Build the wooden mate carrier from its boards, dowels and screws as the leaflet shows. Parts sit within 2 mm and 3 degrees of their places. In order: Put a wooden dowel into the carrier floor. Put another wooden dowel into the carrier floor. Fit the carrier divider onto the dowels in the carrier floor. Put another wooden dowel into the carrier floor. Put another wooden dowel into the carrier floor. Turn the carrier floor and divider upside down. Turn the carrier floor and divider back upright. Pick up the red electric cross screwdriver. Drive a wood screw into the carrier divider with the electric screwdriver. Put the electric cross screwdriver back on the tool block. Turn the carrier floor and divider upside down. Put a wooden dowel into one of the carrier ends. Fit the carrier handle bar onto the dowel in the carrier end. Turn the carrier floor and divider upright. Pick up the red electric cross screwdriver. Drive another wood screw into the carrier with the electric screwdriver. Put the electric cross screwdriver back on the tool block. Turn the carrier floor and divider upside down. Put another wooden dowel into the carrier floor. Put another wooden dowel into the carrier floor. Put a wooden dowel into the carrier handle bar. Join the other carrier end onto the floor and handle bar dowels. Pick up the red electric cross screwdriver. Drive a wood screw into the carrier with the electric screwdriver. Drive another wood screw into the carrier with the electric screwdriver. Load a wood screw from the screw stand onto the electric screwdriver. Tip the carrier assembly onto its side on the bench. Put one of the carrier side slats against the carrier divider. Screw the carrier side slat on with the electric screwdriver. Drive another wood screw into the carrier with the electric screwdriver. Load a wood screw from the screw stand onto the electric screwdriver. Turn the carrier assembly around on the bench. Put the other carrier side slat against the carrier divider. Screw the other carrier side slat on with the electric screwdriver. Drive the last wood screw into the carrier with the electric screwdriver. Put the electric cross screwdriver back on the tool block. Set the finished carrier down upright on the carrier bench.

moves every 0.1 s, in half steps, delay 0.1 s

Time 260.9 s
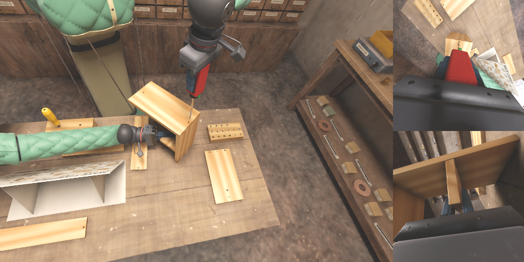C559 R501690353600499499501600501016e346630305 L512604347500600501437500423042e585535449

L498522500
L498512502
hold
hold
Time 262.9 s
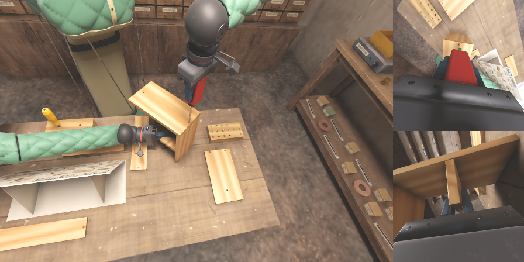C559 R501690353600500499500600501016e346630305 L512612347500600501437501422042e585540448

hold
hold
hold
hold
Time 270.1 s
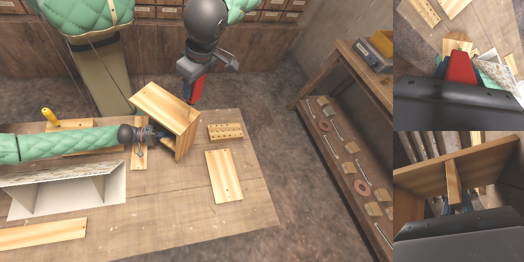C559 R501690352600499499501600501016e346630305 L508607347499600500435500424042e584536445

L375500515500522500500e466496420
L365518516500522500500e460508409
L363534519500524500500e455520402
L370540522500522500500e453524404
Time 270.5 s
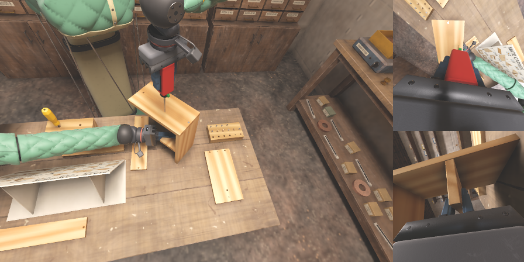C559 R501690352600499499501600501016e346630305 L483608350500600501424500435042e576535429

L370546524500522500500e447526401
L374548525500522502500e441530404
L376552525500522502500e437536404
L376554525500522500500e431540403
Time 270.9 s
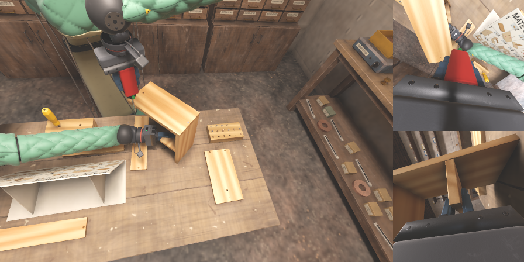C559 R501690352600499499501600501016e346630306 L456618354500600501414501448042e563540408

L379556526500522500500e425546406
L377560529500522500500e417548407
L379560528498520502500e417550415
L383562528498520502500e409554421
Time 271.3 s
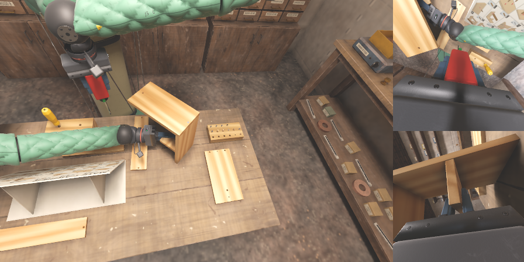C559 R501690352600499499501600501016e346630306 L431631359501600501407501462042e545548387

L389566529500520500500e410556427
L387570529500520500500e398560428
L393572528500518500500e402564440
R500498502 L401576527500516502500e410566451
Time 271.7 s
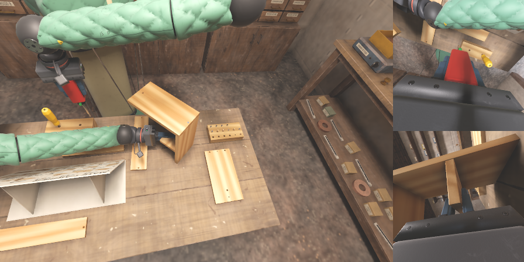C559 R501690352600499499501600501016e346630306 L407645364501600501403501476042e524559372

R500484502 L423572524498512502500
R500468500 L446566518498508502500
R498454498496502501500 L473550512
R495450491490502498500 L493534507
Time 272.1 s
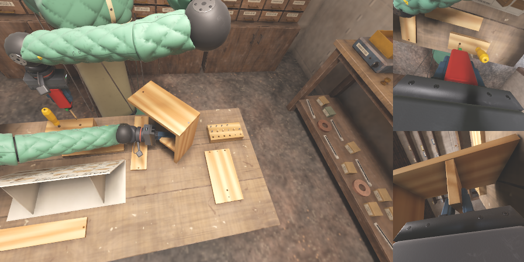C559 R500687352600501498499600502016e345628305 L392661368500600501401500484042e511570366

R490446473475504498500e483462478 L501514504
R483442456460506500500
R479440442448508502500 L500496502
R481440438442510503500
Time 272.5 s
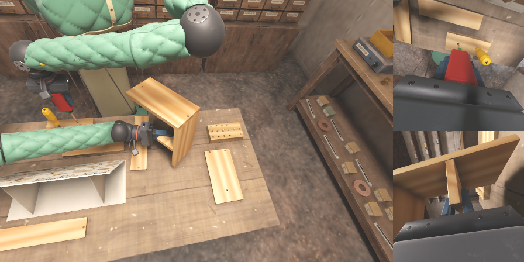C559 R497677344600501495498598479016e339619300 L392664368500600501401500483042e511571366

R485444438438510503500e482442476
R489446439434510504500e491442477
R493450442432510506500e495446479
R497456450434512508500e501454482
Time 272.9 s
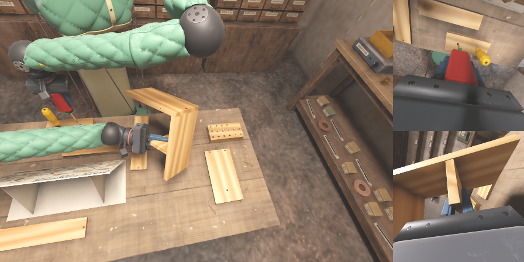C559 R494666331599501487491577437016e337607296 L392664368500600501401500483042e511571366

R501460453433512510500
R506462457435510512500
R508468460433510514500
R510470462433510514500e528462486
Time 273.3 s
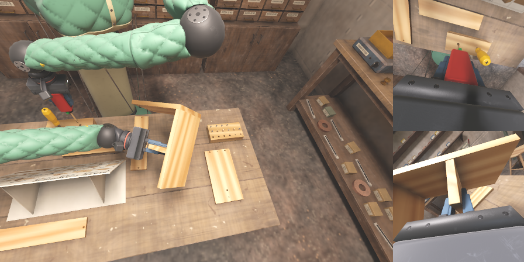C559 R494659320598501478480536409016e339598292 L392664368500600501401500483042e511571366

R515476467434512516500e540460484
R522478474436510518500
R527484480434510520500
R528488482434510520500
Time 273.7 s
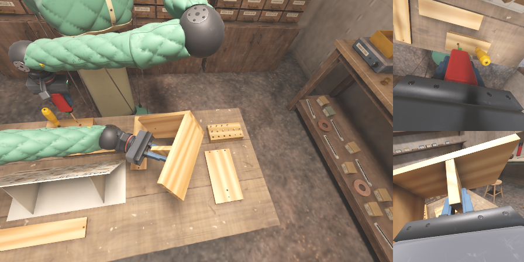C559 R498656313595501470470484406016e347589289 L392664368500600501401500483042e511571366

R530492487437512522500e565474490
R535496491439512523500e578474492
R540504498437510526500e584476495
R543510502437510528500e569502502 L501496504
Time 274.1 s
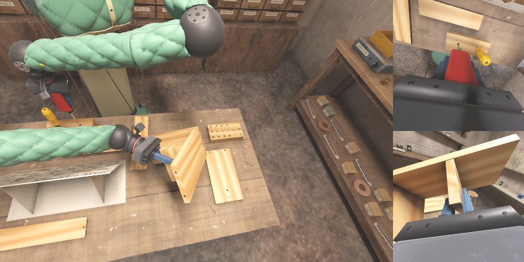C559 R504656310592500461470437428016e362583287 L392664368500600501401500483042e511571366

R548516507439510527500e566524508
R550526513440512529500
R554534520440510529500e586536517
R554544524446510530500e578548523
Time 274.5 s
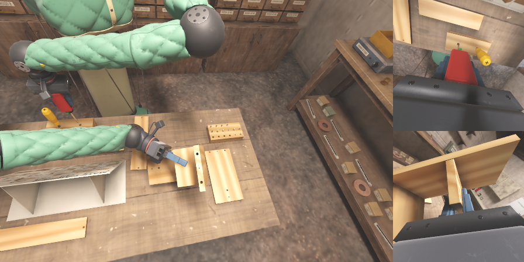C559 R514661310589500454483407467016e378587289 L392664368500600501401500483042e511571366

R548554525457508525500e575550525
R540558524468506519500e573542525
R523558519481504511500
R507546509
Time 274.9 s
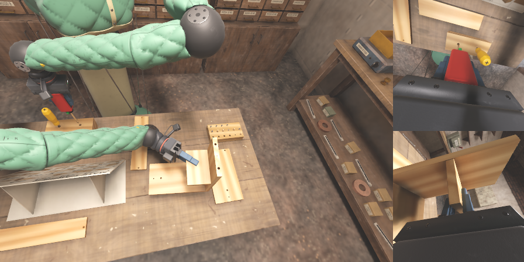C559 R524673314586501449499400497016e391596294 L392664368500600501401500483042e510571366

R499534504
R499520504
R501506504
R501500504496500501524
